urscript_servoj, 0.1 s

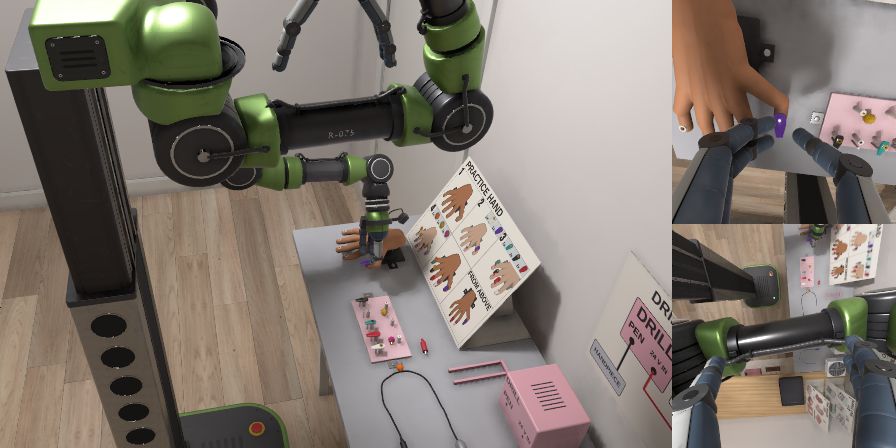R joints -5 81 125 -4 115 2, 277 -198 1628, 0 0 -100, 100 0 0, 126, tips 0 -75 146, 12 74 147, -12 74 147. L joints 4 6 77 38 -89 86, 481 189 873, -7 4 -100, 3 -100 -4, 18, tips 0 18 145, 12 -17 147, -12 -18 146. Torso joints 808. Base. Camera 88 -982 2021, 19 74 -65, 98 -22 3
servoj([-0.0875, 1.4073, 2.1764, -0.0616, 2.0025, 0.0417]) # right
rq_move(0) # right
set_thumb([0.000, -0.075, 0.146]) # right
set_index([0.012, 0.074, 0.147]) # right
set_middle([-0.012, 0.074, 0.147]) # right
servoj([0.0741, 0.1063, 1.3357, 0.6553, -1.5453, 1.4964]) # left
rq_move(218) # left
set_thumb([0.000, 0.018, 0.145]) # left
set_index([0.012, -0.017, 0.147]) # left
set_middle([-0.012, -0.018, 0.146]) # left
set_torso([0.808])
set_base([0.000, 0.000, 0.0000])

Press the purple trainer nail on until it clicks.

servoj([0.0940, 0.2028, 1.1968, 0.6920, -1.6097, 1.6110]) # left
rq_move(219) # left
set_base([0.000, 0.000, 0.0001])
